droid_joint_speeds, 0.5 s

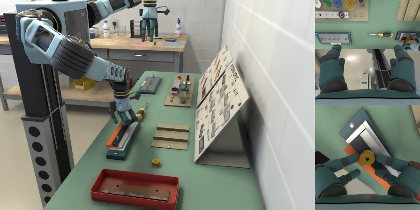R joints 80 41 -117 122 -115 66 -54, 328 -124 43, 0 0 -100, 78 -62 0, 31, tips 19 -24 109, 19 23 109, -19 24 109, -19 -23 109. L joints 114 58 -91 121 -69 100 -26, 381 199 355, 0 0 -100, 0 -100 0, 112, tips 19 66 131, 19 -66 131, -19 -66 131, -19 66 131. Torso joints 838. Base. Camera 638 -1050 577, -16 90 -41, 98 18 0

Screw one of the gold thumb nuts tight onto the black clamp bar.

[0.24, -0.15, -0.20, -0.12, 0.17, -0.18, -2.26, 0.73, 0.000, 0.000, 0.000, 0.000, 0.000, 0.000, 0.000, 0.000, 0.000, 0.000, 0.000, 0.000, 0.00, 0.00, 0.00, 0.00, 0.00, 0.00, 0.00, 0.00, 0.000, 0.000, 0.000, 0.000, 0.000, 0.000, 0.000, 0.000, 0.000, 0.000, 0.000, 0.000, 0.000, 0.000, 0.000, 0.000]
